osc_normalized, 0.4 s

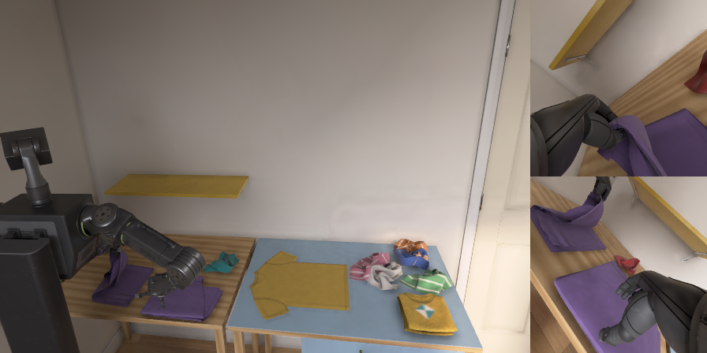R 239 -271 892, 17 4 -98, 96 21 18, 57, tips 13 4 104, 18 74 106, 4 74 105, -11 75 102, -23 76 91. L 470 33 949, 29 5 -96, -94 -15 -30, 1, tips 11 -38 103, 14 -52 105, 3 -52 104, -11 -48 102, -23 -48 92. Base. Camera -989 -876 1906, 93 12 -36, 11 -99 -5

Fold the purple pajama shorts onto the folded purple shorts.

[0.000, 0.000, 0.000, 0.000, 0.000, 0.000, -0.43, 0.000, 0.000, 0.000, 0.000, 0.000, 0.000, 0.000, 0.000, 0.000, 0.000, 0.000, 0.000, 0.000, 0.000, 0.000, -0.015, -0.267, -0.163, 0.000, 0.016, -0.090, 1.00, 0.000, 0.000, 0.000, 0.000, 0.000, 0.000, 0.000, 0.000, 0.000, 0.000, 0.000, 0.000, 0.000, 0.000, 0.000, 0.000, 0.000, 0.000]
